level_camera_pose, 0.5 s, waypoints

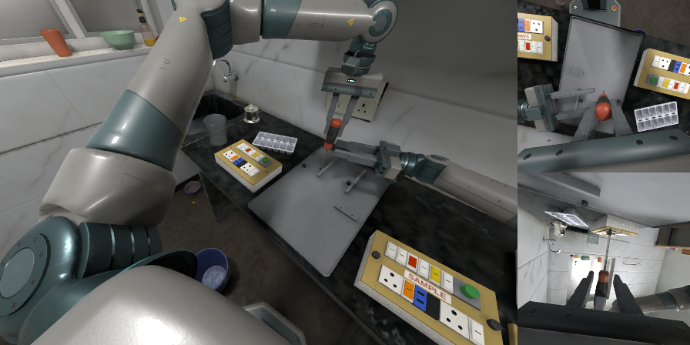R 265 351 462, -92 0 39, -39 0 -92, 46. L 234 292 476, 0 100 0, -92 0 40, 29. Base. Camera 1387, 0 71 70, 100 0 0
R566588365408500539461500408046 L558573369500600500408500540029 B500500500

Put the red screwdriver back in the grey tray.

L562573368500600500408500540019
